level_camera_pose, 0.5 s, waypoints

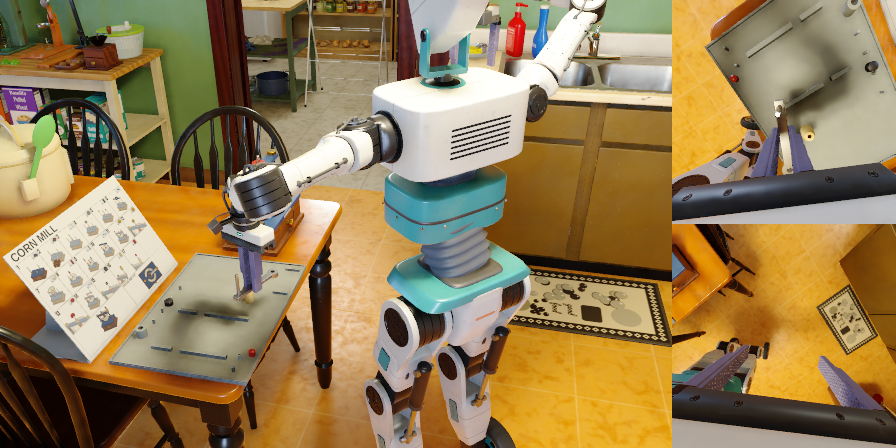R 383 517 1841, 0 100 0, 86 0 51, 128. L -224 875 1273, 0 100 0, -80 0 60, 17. Base. Camera 1732, -1 49 87, 100 3 0
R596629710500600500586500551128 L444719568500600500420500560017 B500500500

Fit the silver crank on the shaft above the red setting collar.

L445703592500600500467500595000
